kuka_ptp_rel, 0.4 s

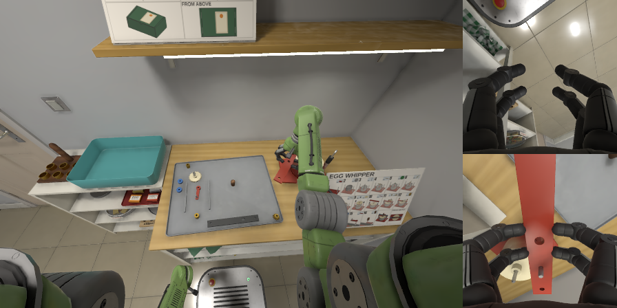R joints 13 -2 88 22 53 -139 -10, 533 -297 1084, -1 1 -100, 63 78 0, 31, tips 19 -24 130, 18 23 129, -18 23 130, -18 -23 130. L joints -2 -18 -12 72 147 58 147, 130 255 606, -10 24 -97, -83 51 21, 40, tips 18 28 147, 18 -28 147, -18 -28 147, -18 28 147. Torso joints 838. Base. Camera 109 -6 1680, 64 -4 -77, -7 -100 0

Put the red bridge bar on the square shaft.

R: PTP_REL {A1 7.18, A2 16.80, A3 -10.24, A4 -8.18, A5 -1.71, A6 2.41, A7 24.16}
R: GRIP(16.0)
L: PTP_REL {A1 -0.06, A2 -0.63, A3 0.21, A4 1.05, A5 -0.05, A6 0.72, A7 -0.41}
L: GRIP(39.6)
SET_torso({t1 -2.8})
